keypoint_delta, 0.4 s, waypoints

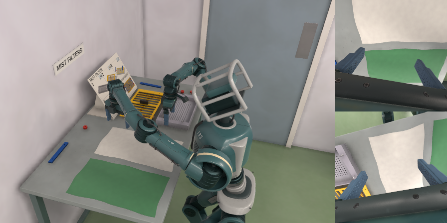R 29 936 1301, 0 100 0, -28 0 -96, 110. L -233 943 1258, 0 100 -1, 85 0 -52, 110. Base. Camera 1171, 1 57 82, 100 -2 0

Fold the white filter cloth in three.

R462521530530502466474497519 L499540492485500530519498489 B500500500
